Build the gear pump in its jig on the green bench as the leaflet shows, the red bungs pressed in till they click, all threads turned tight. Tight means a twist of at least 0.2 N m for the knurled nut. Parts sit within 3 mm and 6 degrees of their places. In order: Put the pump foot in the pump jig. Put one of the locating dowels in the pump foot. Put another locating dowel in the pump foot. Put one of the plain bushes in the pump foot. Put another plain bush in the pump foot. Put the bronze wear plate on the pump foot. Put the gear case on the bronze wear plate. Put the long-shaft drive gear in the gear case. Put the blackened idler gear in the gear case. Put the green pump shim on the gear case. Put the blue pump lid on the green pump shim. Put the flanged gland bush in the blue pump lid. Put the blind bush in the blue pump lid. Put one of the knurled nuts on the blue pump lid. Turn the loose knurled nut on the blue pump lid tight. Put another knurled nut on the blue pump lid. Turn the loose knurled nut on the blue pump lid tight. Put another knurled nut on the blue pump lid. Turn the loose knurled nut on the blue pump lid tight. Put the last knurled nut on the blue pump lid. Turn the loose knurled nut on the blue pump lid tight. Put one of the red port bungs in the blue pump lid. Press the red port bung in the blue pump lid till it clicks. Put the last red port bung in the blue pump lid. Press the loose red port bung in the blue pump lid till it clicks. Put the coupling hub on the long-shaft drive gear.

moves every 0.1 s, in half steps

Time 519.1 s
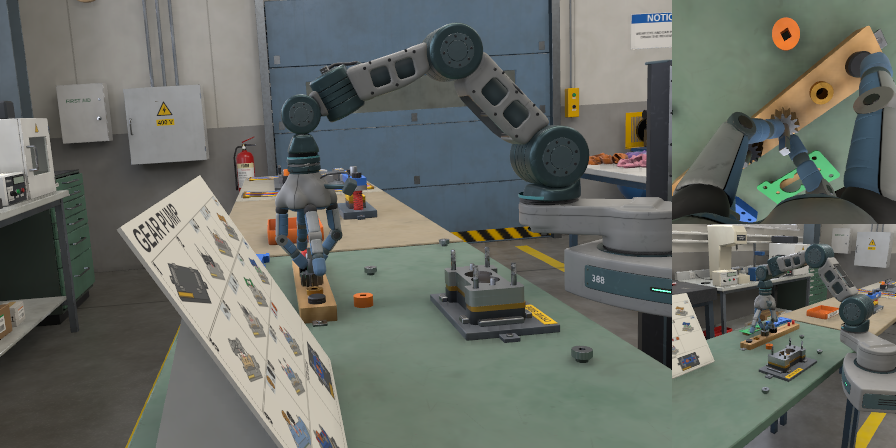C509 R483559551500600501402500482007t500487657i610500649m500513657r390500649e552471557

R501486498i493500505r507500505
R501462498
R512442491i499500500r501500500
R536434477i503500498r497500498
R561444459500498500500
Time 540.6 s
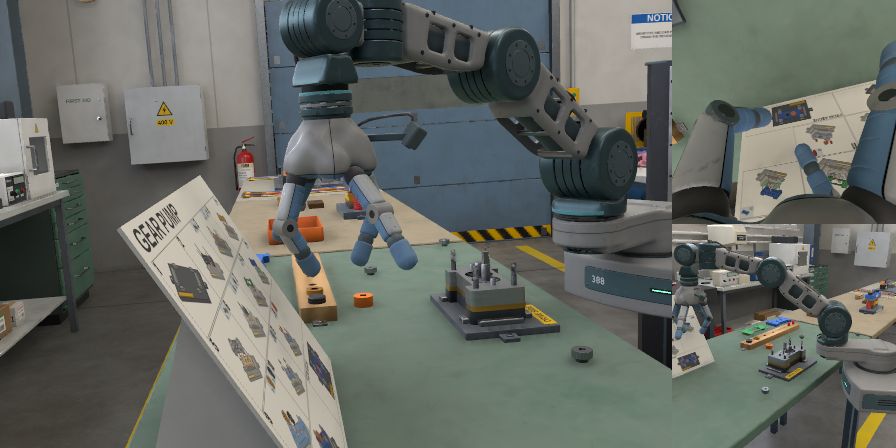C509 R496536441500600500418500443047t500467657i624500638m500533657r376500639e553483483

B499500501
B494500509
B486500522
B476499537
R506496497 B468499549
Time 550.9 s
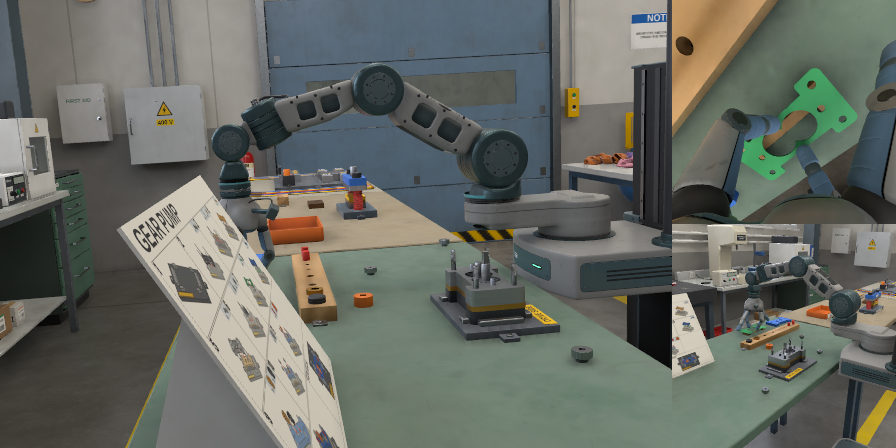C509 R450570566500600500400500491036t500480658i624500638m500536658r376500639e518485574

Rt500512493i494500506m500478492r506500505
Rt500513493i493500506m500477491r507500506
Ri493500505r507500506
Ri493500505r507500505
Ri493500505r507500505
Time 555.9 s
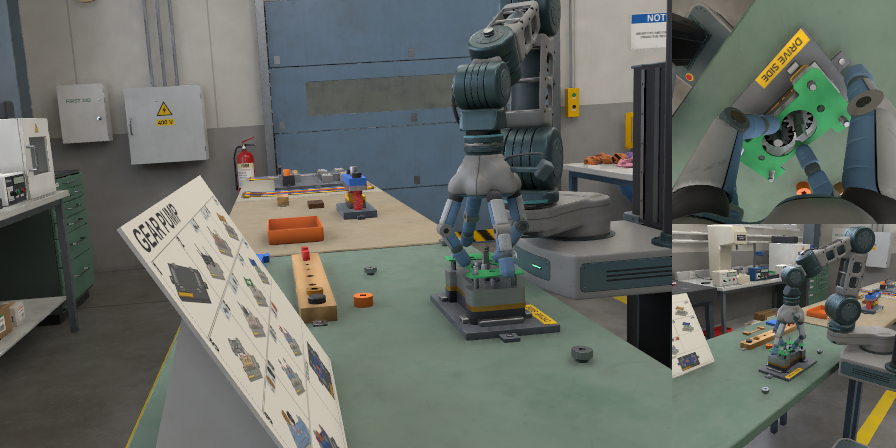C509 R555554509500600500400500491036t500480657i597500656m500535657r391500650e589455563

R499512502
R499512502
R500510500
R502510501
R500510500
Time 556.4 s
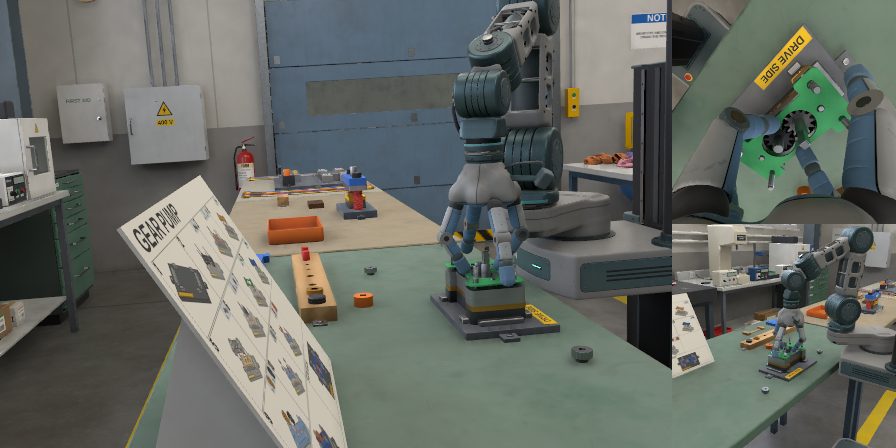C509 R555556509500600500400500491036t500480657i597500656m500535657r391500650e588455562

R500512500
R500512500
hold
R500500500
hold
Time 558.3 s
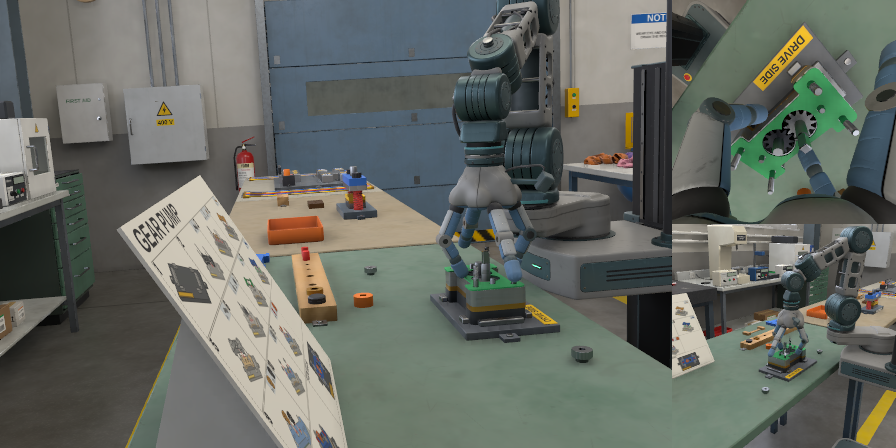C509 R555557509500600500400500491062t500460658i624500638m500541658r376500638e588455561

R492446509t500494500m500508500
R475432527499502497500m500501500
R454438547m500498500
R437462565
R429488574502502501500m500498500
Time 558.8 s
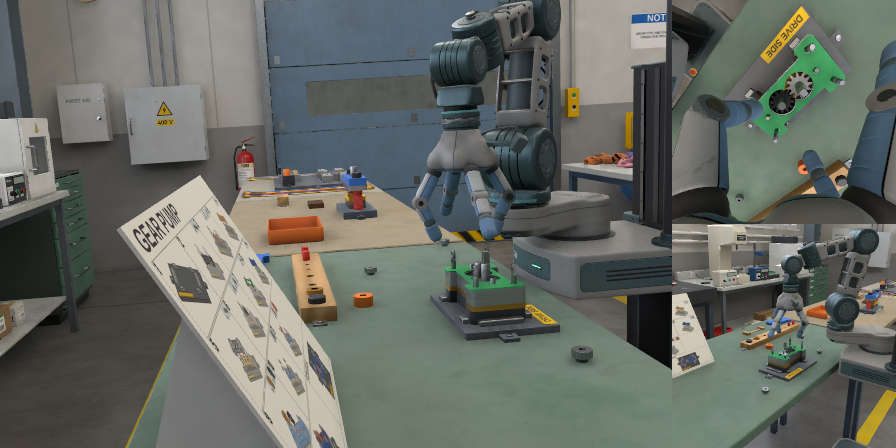C509 R546543518501600499400501492075t500454658i624500638m500548658r376500638e590456571

R426506579
R426512579
R427514578
R427514578500502500500
R427514578
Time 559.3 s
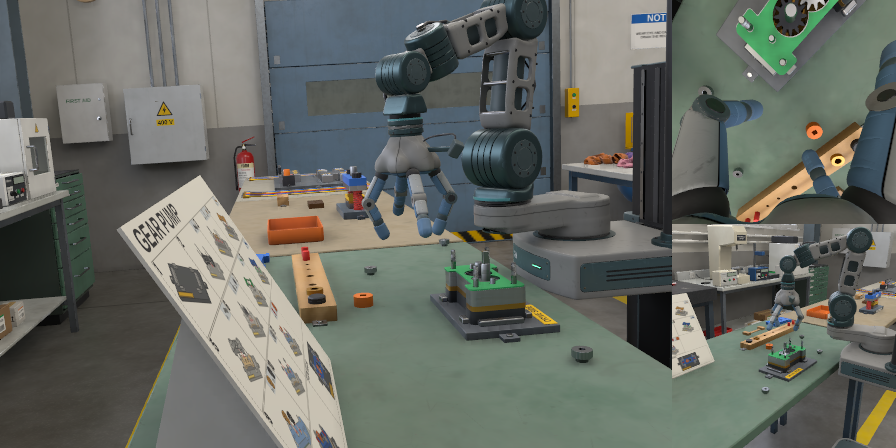C509 R526546539501600500400501493073t500454658i624500638m500547658r376500638e583455574

R427516578502502501500
R427516578
R427514578501502503500
R427514578
R427514578
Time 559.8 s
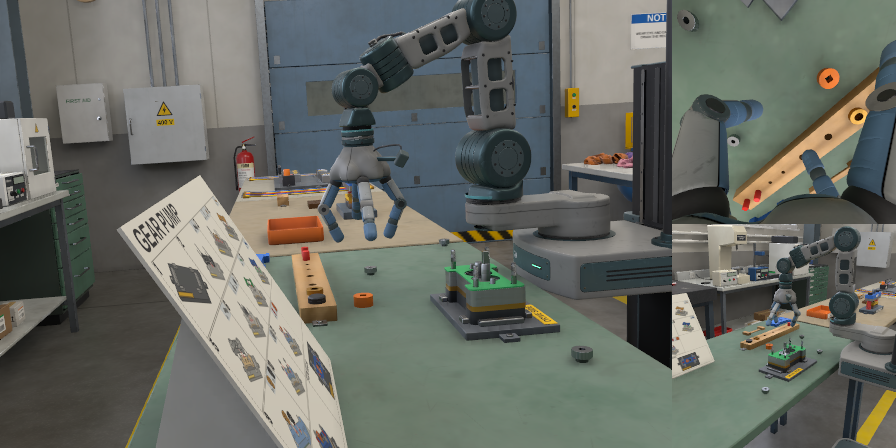C509 R507550560501600500400501494073t500454658i624500638m500546658r376500638e569454577

R427514578502502501500
R427514578
R428516576
R428516576499502502500
R427514578
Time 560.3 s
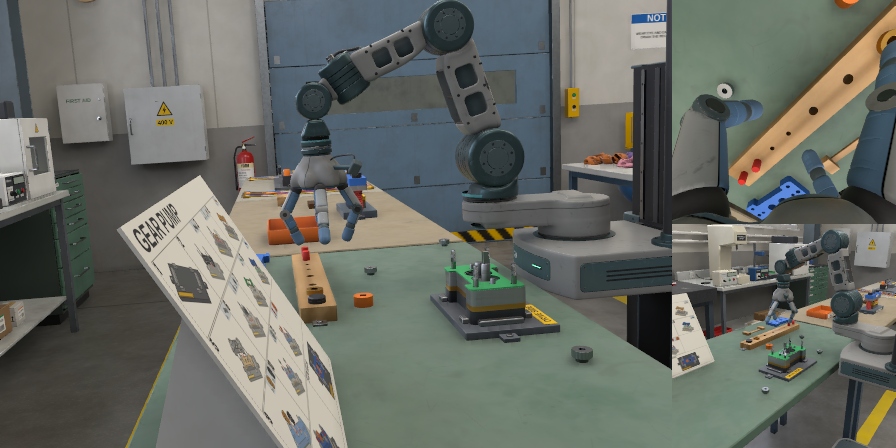C509 R489553578501600500400501495073t500454658i624500638m500546658r376500638e552458584

R427514578501502503500
R428514576502502501500
R428514576
R427514578501502503500
R427516578501502503500
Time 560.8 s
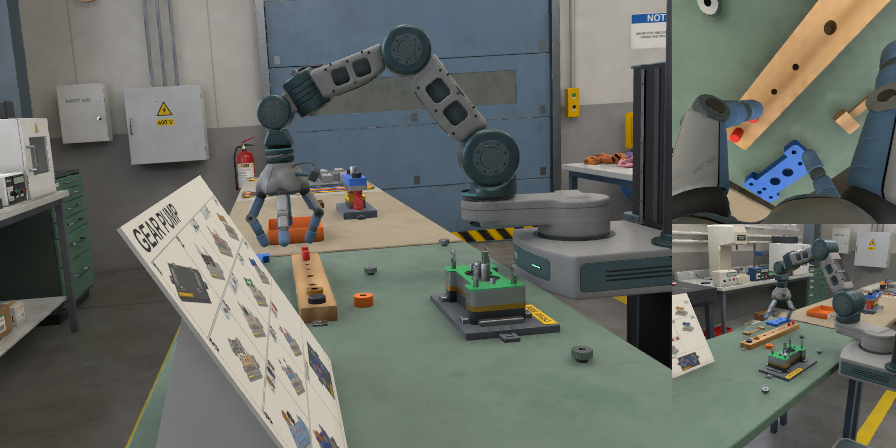C509 R468558601501600500400501497073t500454658i624500638m500546658r376500638e535468593

R427516578
R426516575
R426520575501502503500
R435522568
R453524549
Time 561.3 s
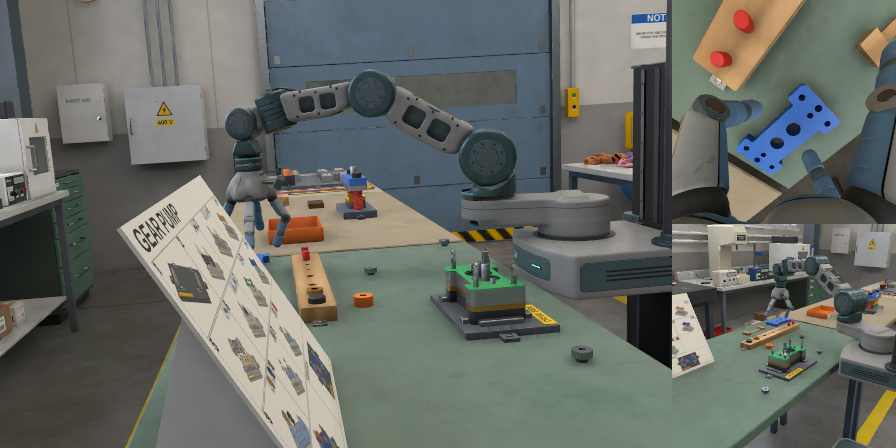C509 R449563621501600500400501498073t500454658i624500638m500546658r376500638e518488605

R470518527
R485508510
hold
hold
hold
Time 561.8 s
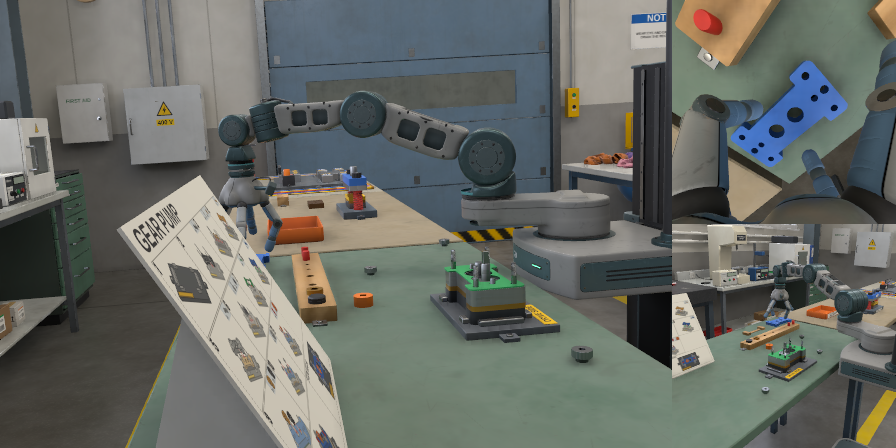C509 R445565625500600500400500498073t500454658i624500638m500546658r376500638e515496607

R499514497
R498528496
R498536496
R498532499
R500522500
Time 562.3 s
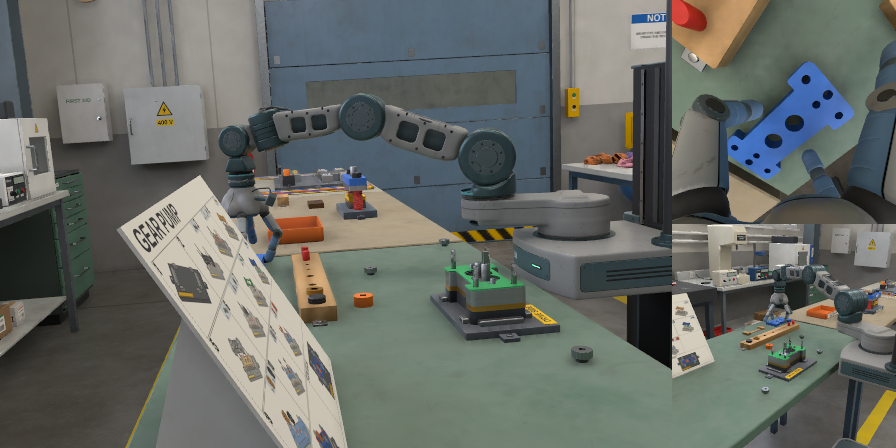C509 R445572624500600500400500498073t500454658i624500638m500546658r376500638e514497607

R500512500
hold
hold
hold
Rt500505500m500495500
hold
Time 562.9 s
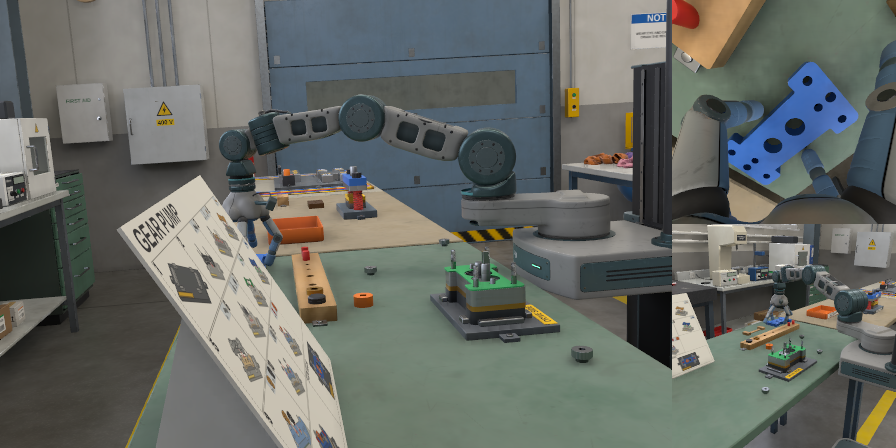C509 R445573624500600500400500498069t500456658i624500638m500544658r376500638e514498607

Rt500506500m500495500
Rt500506500m500495500
Rt500506500m500495500
Rt500506500m500495500
Rt500500499m500495500
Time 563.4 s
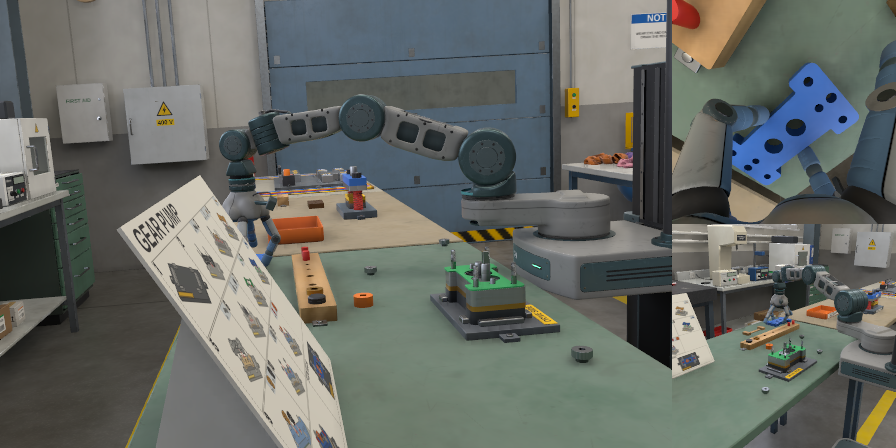C509 R445573624500600500400500498056t500463658i624500638m500538658r376500638e514498607

Rt500502499m500499499
Rt500518493i497500503m500474490r502500502
Rt500534483i494500505m500454472r505500504
Rt500543473i493500506m500442455r507500506
Rt500541474i493500505r507500506
Rt500540476i493500505r507500505
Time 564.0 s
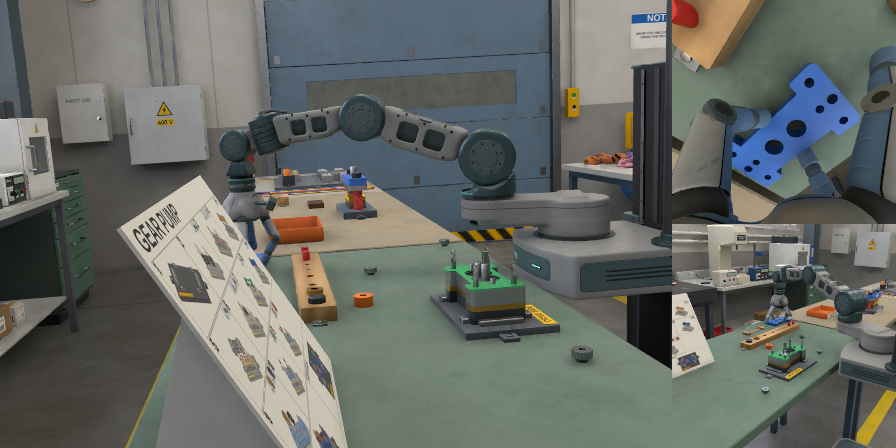C509 R445573624500600500400500498050t500467656i617500644m500536657r383500644e514498607

Ri493500505r507500505
Ri493500505r507500505
Ri493500505r507500505
Ri493500504m500442454r507500505
R504486498i493500504r506500504
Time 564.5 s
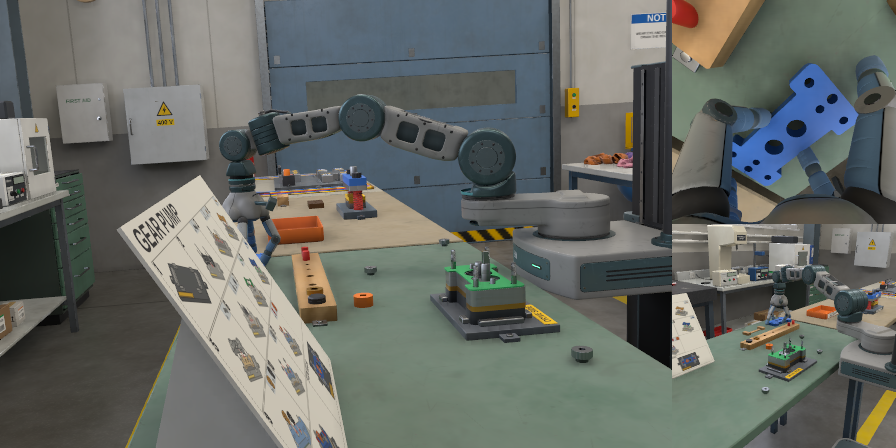C509 R445573624500600500400500498050t500467656i607500651m500536657r393500652e514498607

R507464492i492500504r503500502
R519444479
R539432458i494500503
R557438438
R567454428
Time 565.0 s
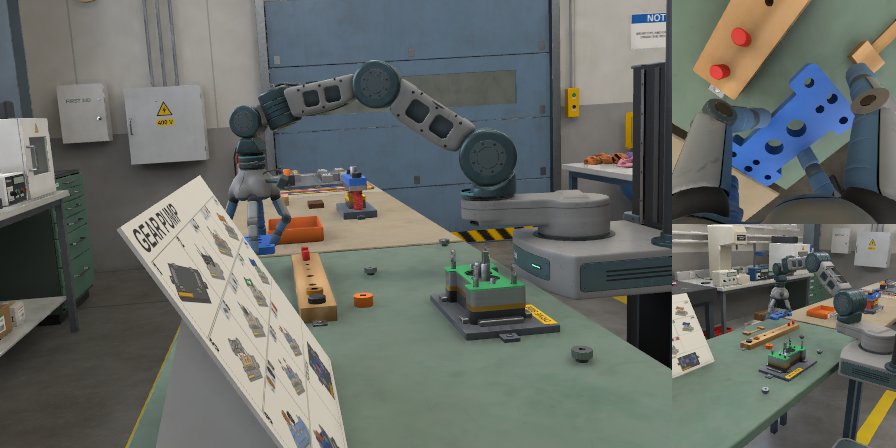C509 R454560614499600501400499498050t500467656i598500655m500536657r395500653e522481601

R570470428
R571478426498498499500
R572480424
R573482422501498498500
R573482422501498498500
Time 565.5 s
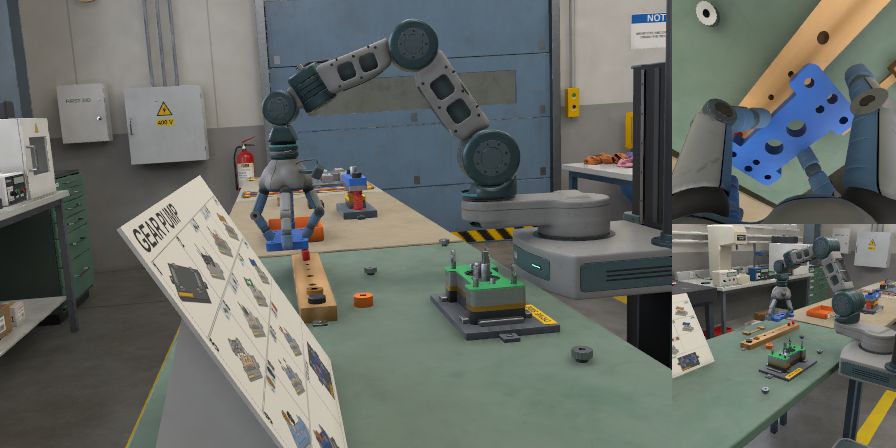C509 R473555594499600501400499497050t500467656i598500655m500536657r395500653e539464590

R572482421
R572482424
R572482424499498497500
R571482423
R571482423500498500500
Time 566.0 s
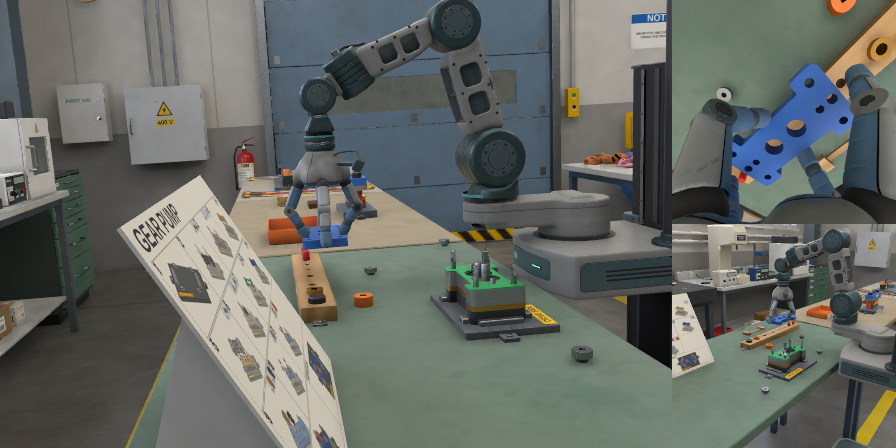C509 R492551573499600501400499496050t500467656i598500655m500536657r395500653e556457581

R571482423
R572482424e559490486
R572482424499498497500e555494488
R571482426
R571482423
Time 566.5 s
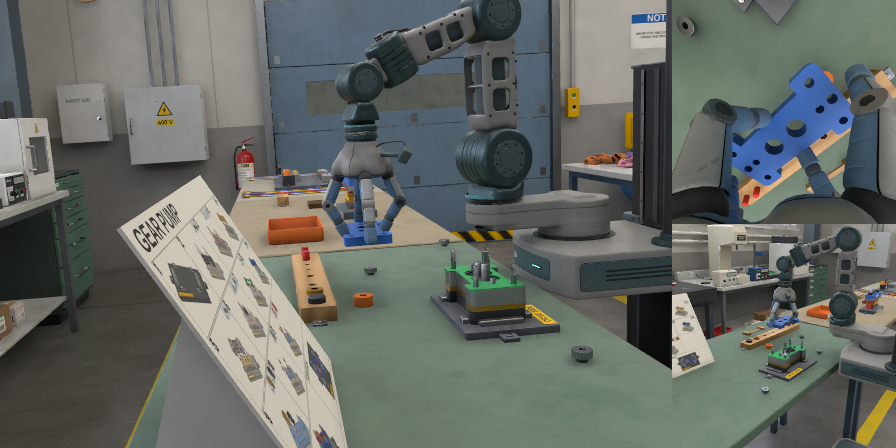C509 R511547553499600501400499495050t500467656i598500655m500536657r395500653e573454576

R571482423500498500500t500539477m500442453r499500499
R571482423
R572482424
R571482423498498499500r503500501
R572484424
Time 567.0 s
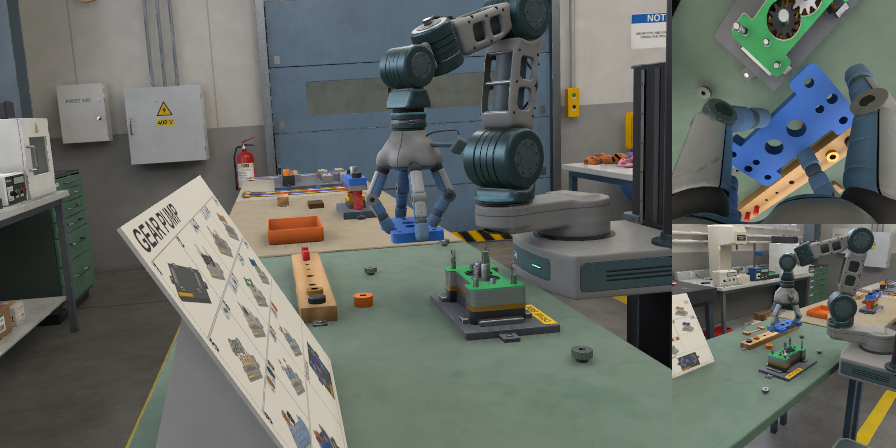C509 R530543533498600501400498493050t500467656i598500655m500536657r396500653e585455574

R571484423500498500500r505500502
R572484424t500539478r505500503
R571488423500498500500
R571496423
R560508438498498499500
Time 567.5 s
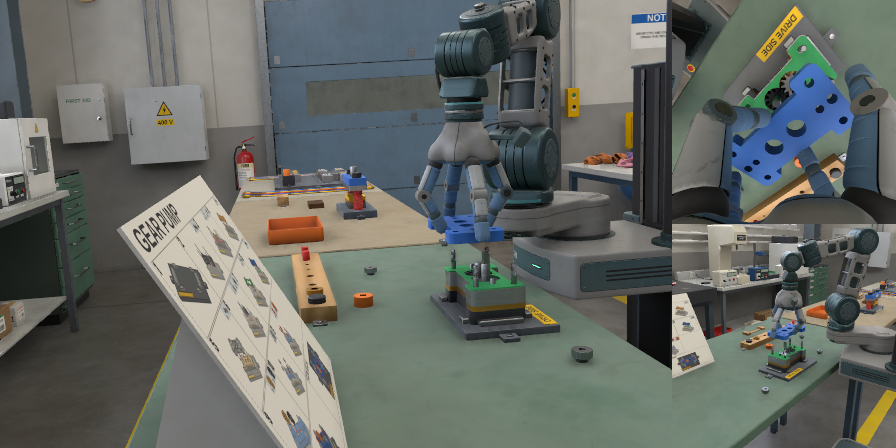C509 R549541512497600501400497492050t500467656i598500655m500536657r401500656e590456569

R539520460
R517520482
hold
R501500498
hold
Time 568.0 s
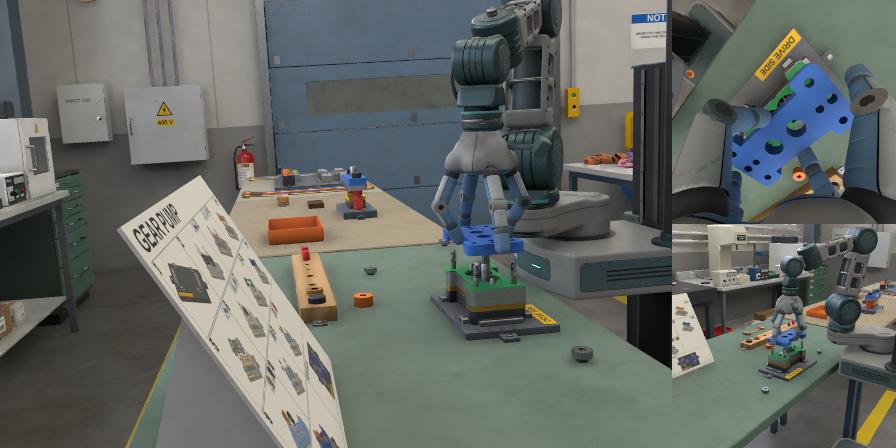C509 R553544509498600501400498492050t500467656i598500655m500536657r402500656e591455566

hold
R499500502
R501502505500498500500
R501506505
R502508504
R502510501
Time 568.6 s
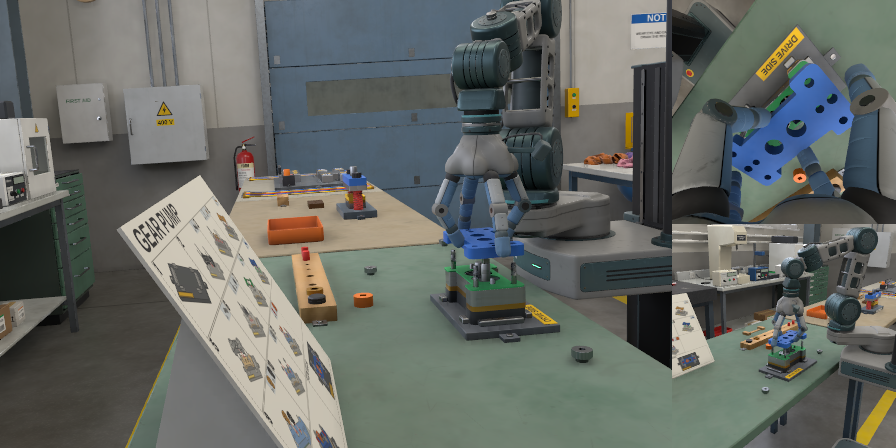C509 R553546509498600501400498491050t500467656i598500655m500536657r402500656e591455566

R500508500
R500508500
R500510500
R500510500t500538478m500442452r499500499
R500508500
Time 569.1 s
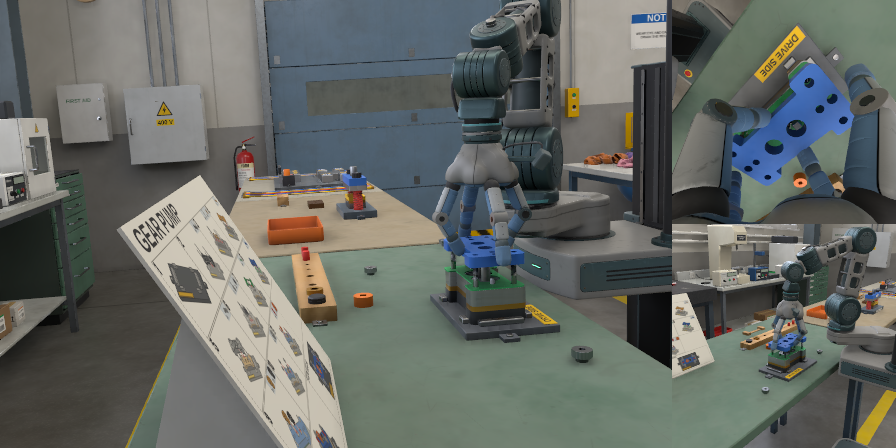C509 R553549509498600501400498491050t500467656i598500655m500536657r402500656e590455565

R499508502
R500508500r502500500
R500508500
R502510501
R501510503
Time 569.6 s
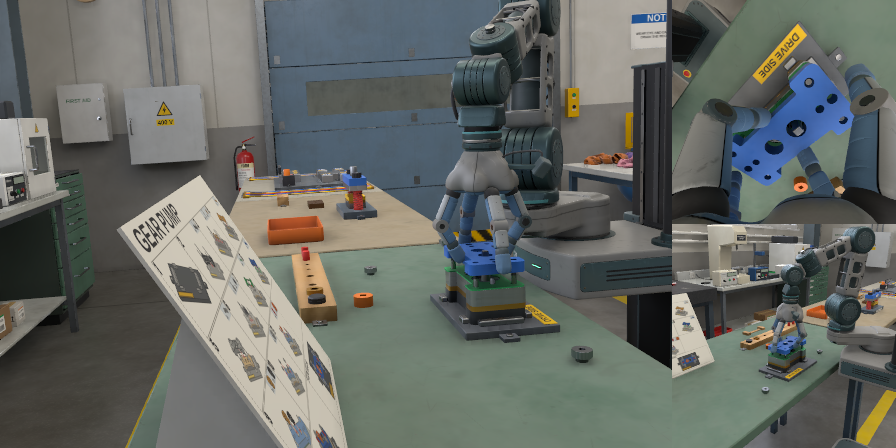C509 R553552509498600501400498491050t500467656i598500655m500536657r403500656e589455563

R500508500
R500508500
R500510500
R500508500
R502508501
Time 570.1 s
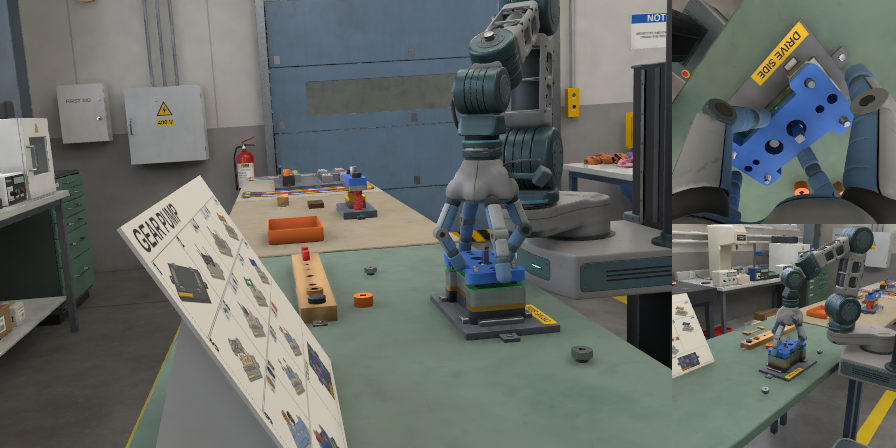C509 R553555509498600501400498491050t500467656i598500655m500536657r403500656e588455562

R502508501
R499510502
R499506502
R500502500
R500498500
hold
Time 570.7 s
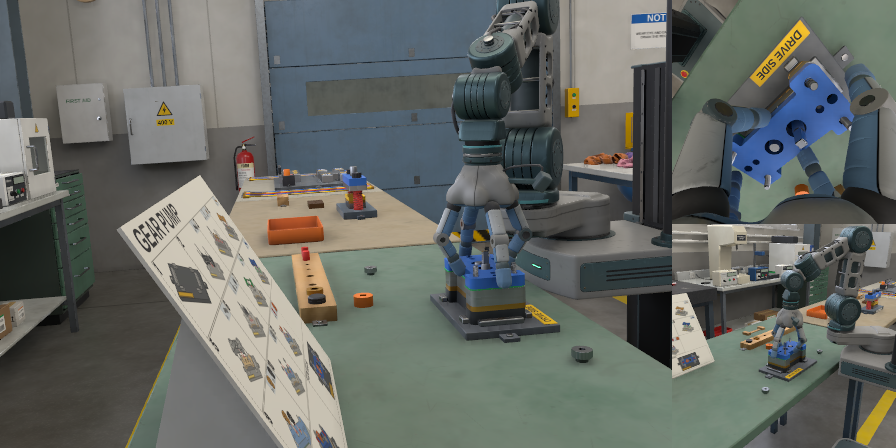C509 R553557509498600501400498491050t500467656i598500655m500536657r403500656e588454561

hold
Rt500538479m500442451
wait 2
R500500500t500521492m500464481
Rt500500499m500501500
Rt500498500m500502500
Rt500496500m500504500
Rt500494501i507500496m500505500r492500496
Rt500493501i514500492m500505500r486500493
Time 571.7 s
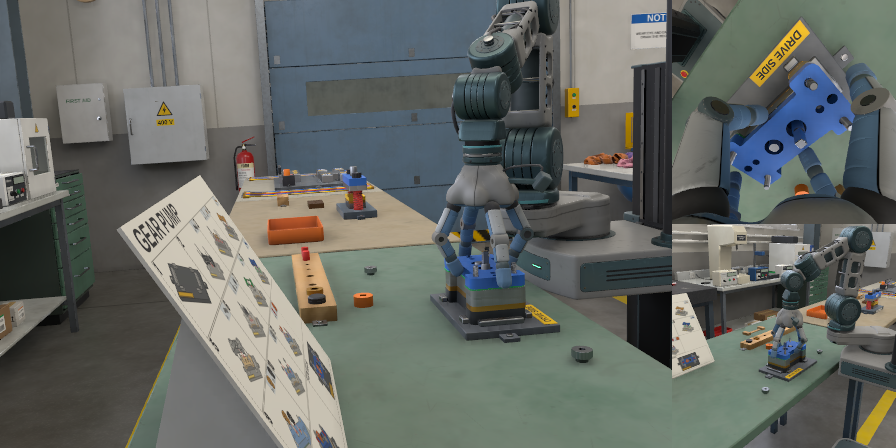C509 R553557509498600500400498491062t500461657i601500654m500541657r400500654e588454561

Rt500495501i520500488m500503500r481500489
Ri517500489
R499490502r488500491
R496474502i508500494r491500493
R488456505r492500494
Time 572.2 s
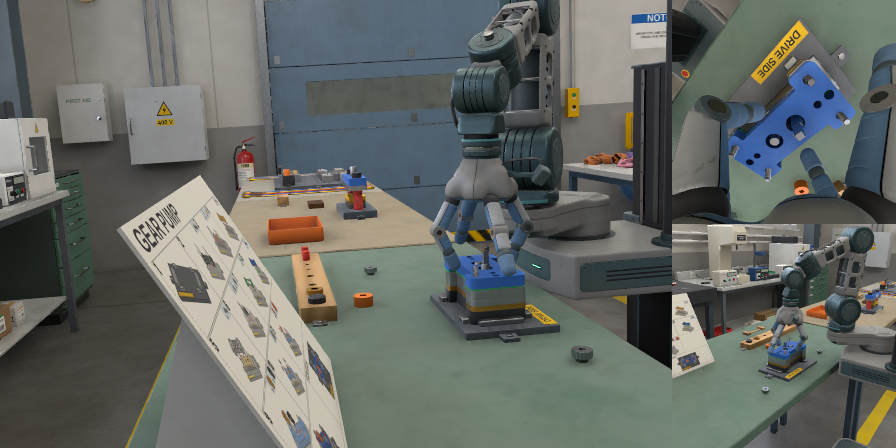C509 R553553510498600500400498491067t500457657i621500641m500543657r380500641e588455562

R480440507501500498500i504500497
R471432511
R465432512499500497500i501500499
R468446511
R473468510
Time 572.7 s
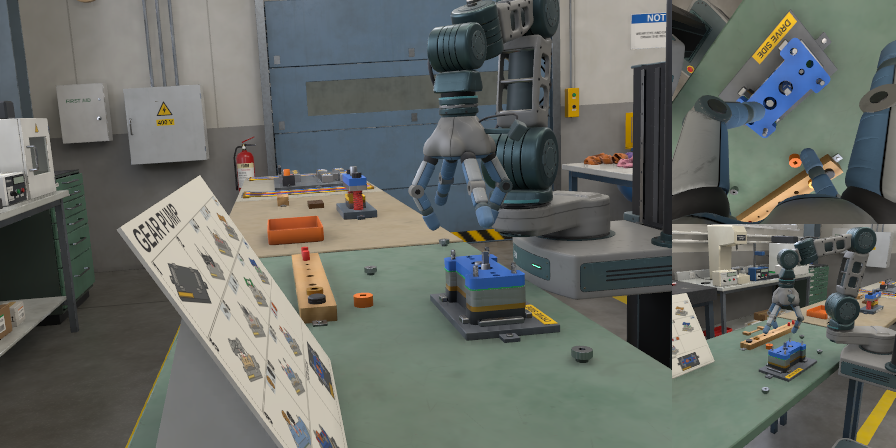C509 R545538512499600500400499491067t500457657i624500638m500543657r376500638e589455567

R484488507501500498500
R494496503
hold
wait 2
Rt500497501m500503501
Rt500485504m500515504
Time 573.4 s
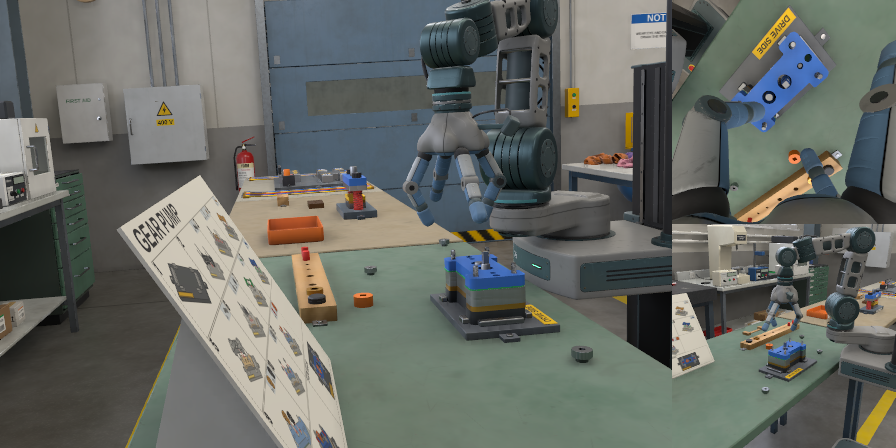C509 R544537513500600500400500491068t500456657i624500638m500544657r376500638e588455567

Rt500468504m500533504
Rt500458500m500543500
Rt500465496m500537496
hold
Rm500510497
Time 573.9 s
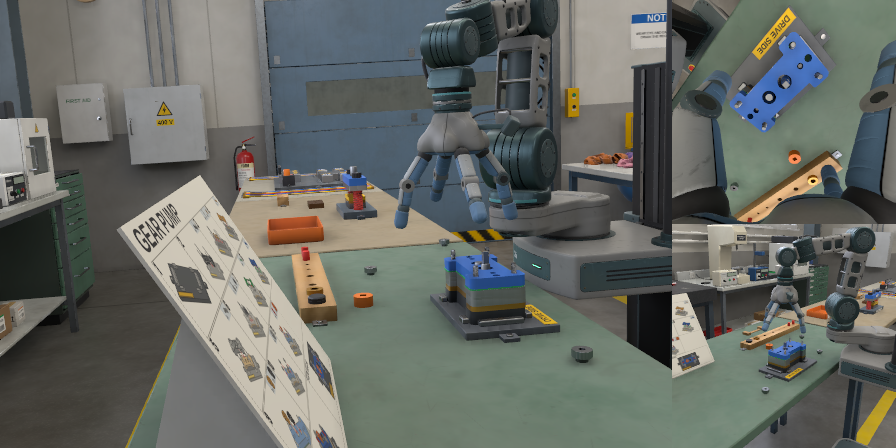C509 R544537513500600500400500491160t500409658i624500638m500590658r376500638e588455567

hold
hold
R479508508500496500500t500512500m500488500
R453518517500488500500
R427528527500482500500t500511500m500489500
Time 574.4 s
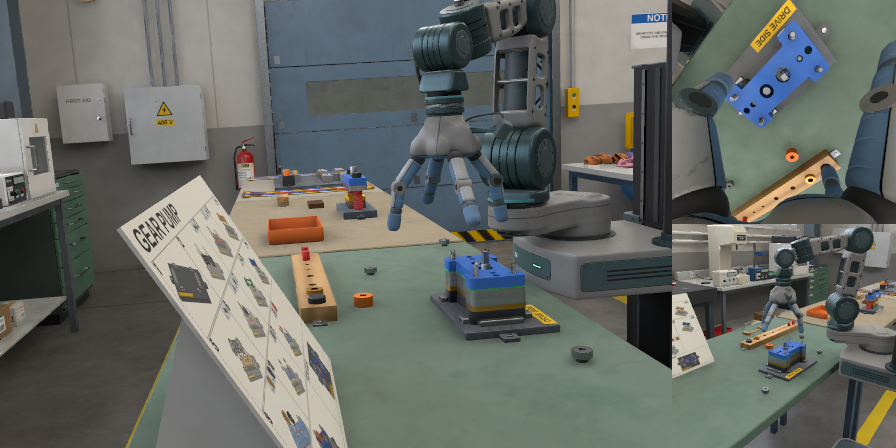C509 R539539514500600500401500487149t500416658i624500638m500584658r376500638e586455566

R414534533500478500500t500511500m500489500
R407536536500478500500t500512500m500489500
R404536537499476502500t500511500m500489500
R404538537499476502500t500511500m500489500
R404538537499476502500t500511500m500489500
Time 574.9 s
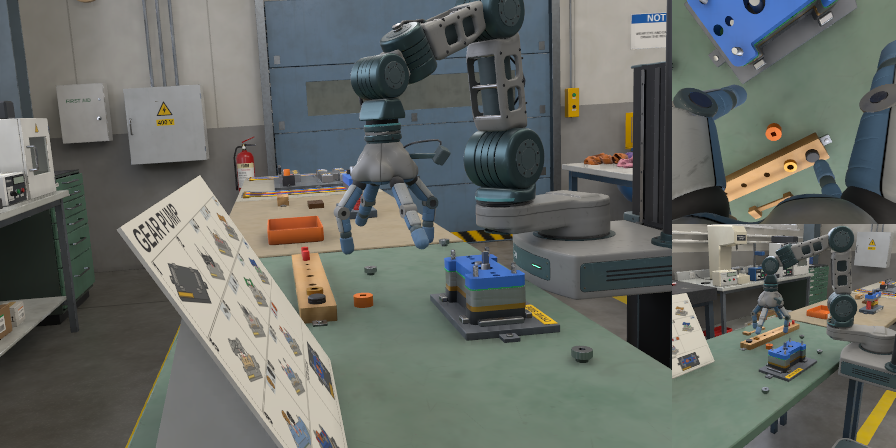C509 R515548523501600500406501466118t500433658i624500638m500569658r376500638e569455562

R404538537499476502500t500511500m500489500
R404538537501476503500t500511500m500489500
R407540536501478503500t500512500m500489500
R411542534499478502500t500512499m500489500
R434538526499484502500t500512488m500488498
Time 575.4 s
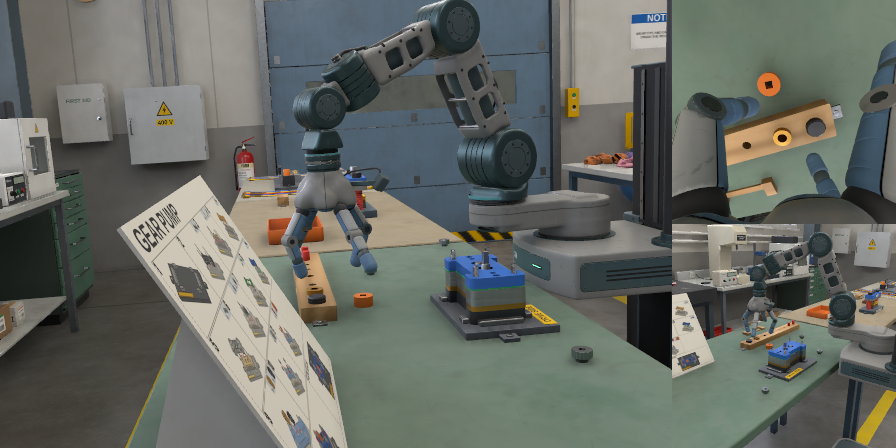C509 R493558532501600500414501449087t500449658i624500638m500555658r376500638e548461561

R460530516501490503500t500512478m500488488
R484516504t500513473m500488481
Rt500511481m500487472
Rt500504491m500488479
Rt500503497m500491487
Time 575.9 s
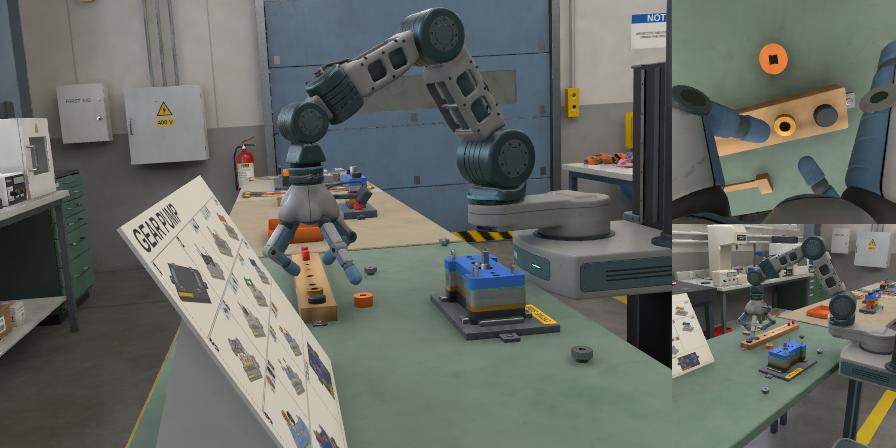C509 R485563535500600501418500443045t500469629i624500638m500534632r376500638e543464560

Rt500502499m500497495
Rt500500499m500498498
R500502500t500502498i499500501m500496497r501500501
R500518500t500501499i499500500m500497498r501500500
R501536498t500504498i497500502m500495497r503500503
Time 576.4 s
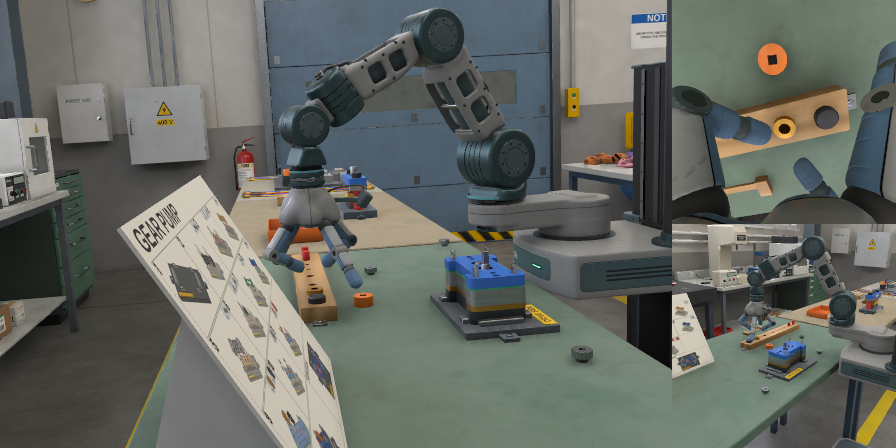C509 R485565535500600501418500443038t500471628i623500639m500527626r377500639e543464560

R501546498t500501500i501500499m500501501r499500499
R501542498
R502530501
R500514500
R500504500
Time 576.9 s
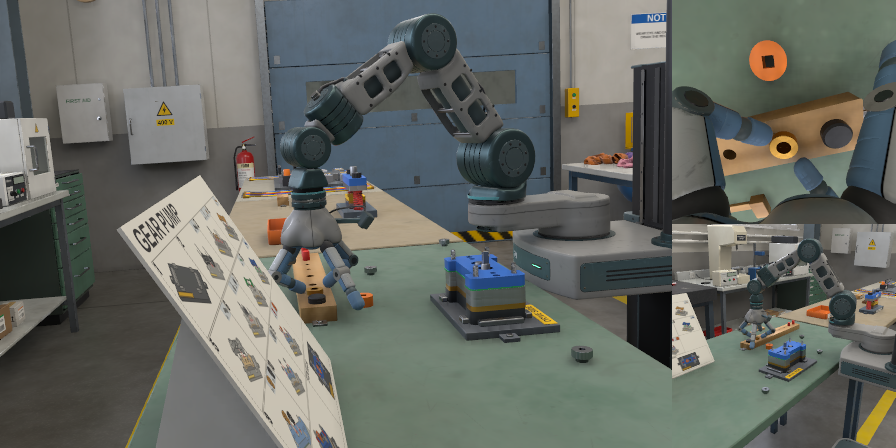C509 R485573535500600501418500443038t500472627i624500638m500528627r376500638e539467558

hold
Rt500505500m500495501
hold
Rt500505500m500495500
Rt500505500m500495500
Rt500505500m500495500
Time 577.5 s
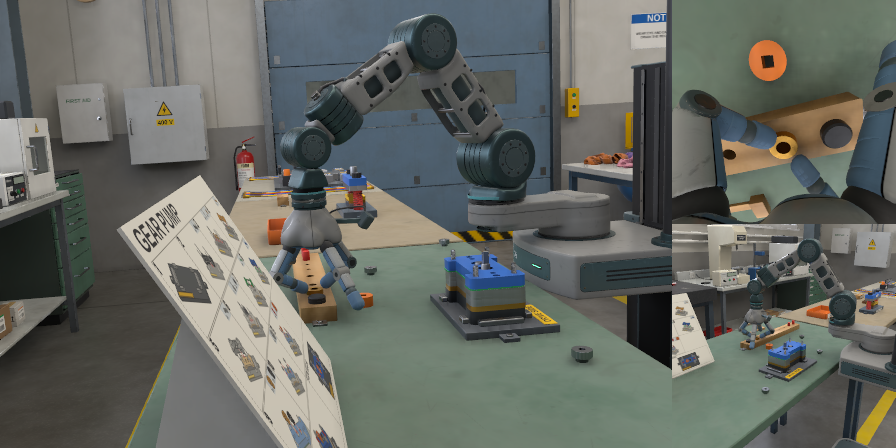C509 R485573535500600501418500443026t500477628i624500638m500523627r376500638e539467558

Rt500505500m500495500
Rt500505500m500495500
Rt500501499m500499499
Rt500502497i496500504m500496496r502500502
R500500500i494500505r504500504
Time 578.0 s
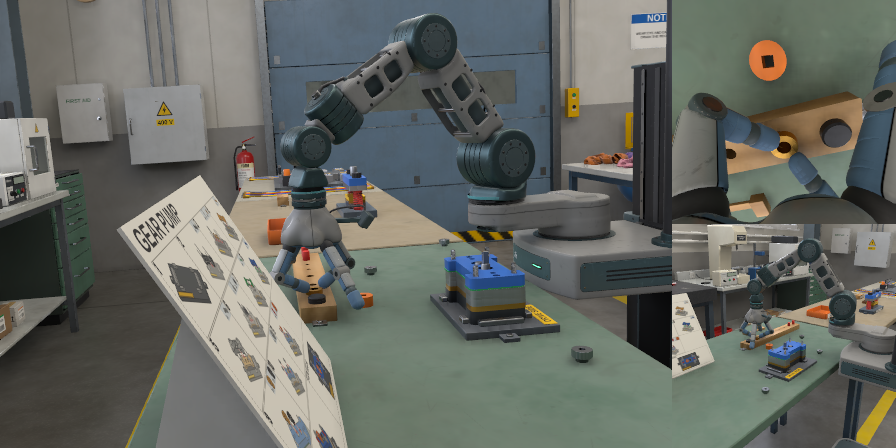C509 R485573534499600500418500443020t500481628i624500638m500520628r376500638e539467558

R500496500t500503498i494500505m500495497r505500504
R500492500i495500504m500495497r504500504
R500492500t500504498i493500505m500494496r504500503
R500494500t500504497i493500505r506500505
R500494500i493500505m500493495
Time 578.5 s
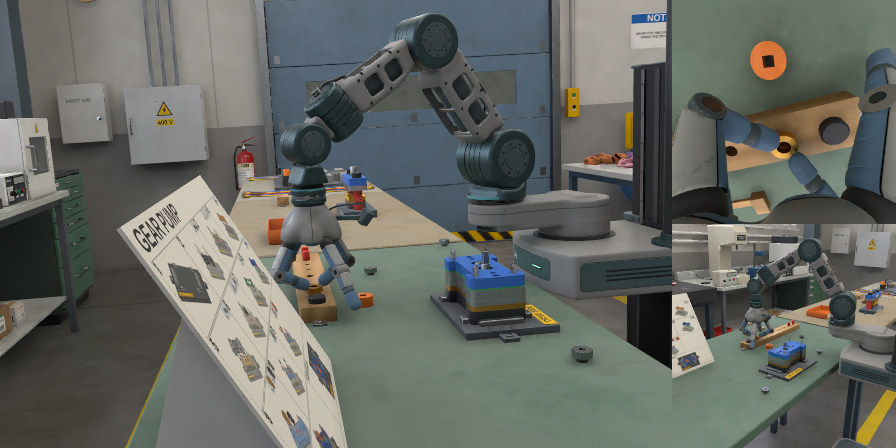C509 R485572534500600501418500443020t500481628i614500646m500520628r383500644e540466559

Rt500505496i493500505m500492494r506500505
Ri493500504r503500502
Ri493500504m500491493
hold
R500496500t500506495i494500503m500490492r502500501
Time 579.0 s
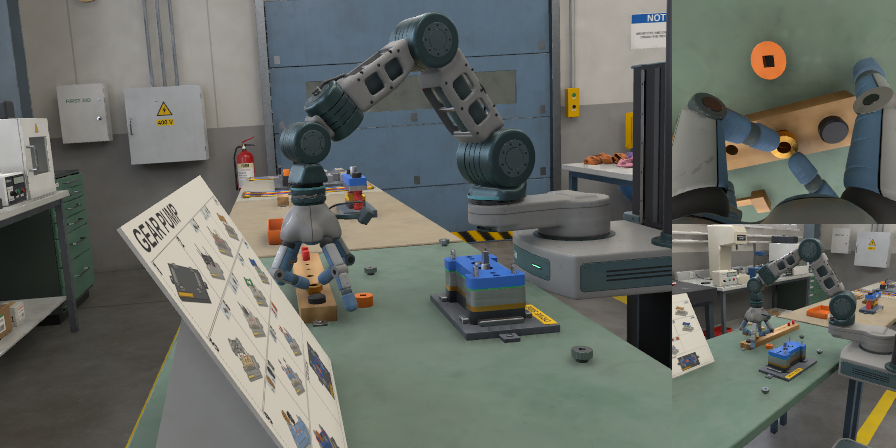C509 R485571534500600501418500443020t500481628i605500652m500520628r388500648e540466559

R500474500
R502448501i495500503r503500502
R511422497500496500500i496500502r506500503
R525408489498492499500r506500504
R551416476498484499500
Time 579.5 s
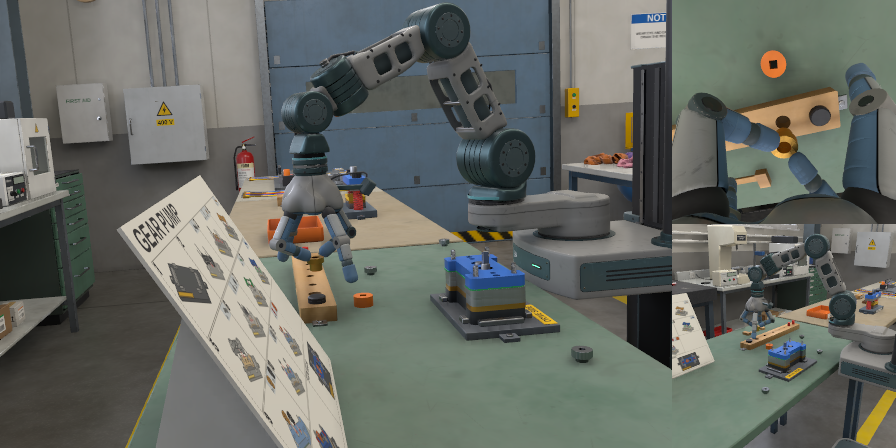C509 R486559534499600500419499441020t500481628i599500655m500520629r393500651e547461561

R575438467501478498500r506500503
R591460459501474498500r502500501
R598474455501472498500
R600484456500470500500r502500501
R601488457500470500500
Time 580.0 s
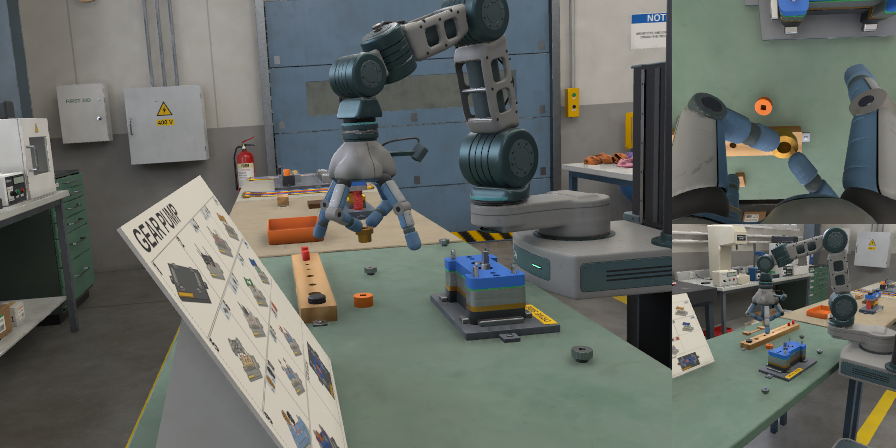C509 R511546523499600500436499423020t500481628i597500656m500520629r397500654e566455564

R602488456501470498500
R601488455501470498500
R601488455499470497500
R601490455499470497500r502500501
R600498456498470499500
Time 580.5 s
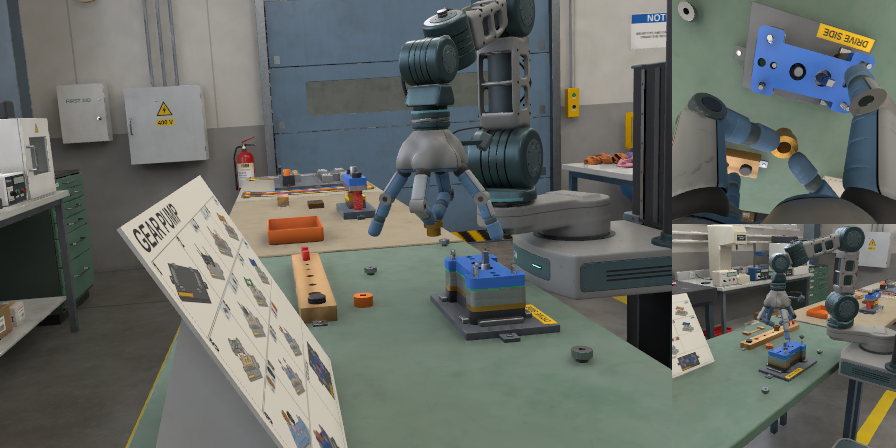C509 R538543511499600499459499409020t500481628i597500656m500520629r400500655e579454567

R594508458500472500500
R568518470501480498500
R540524484499488497500
R516518493
hold
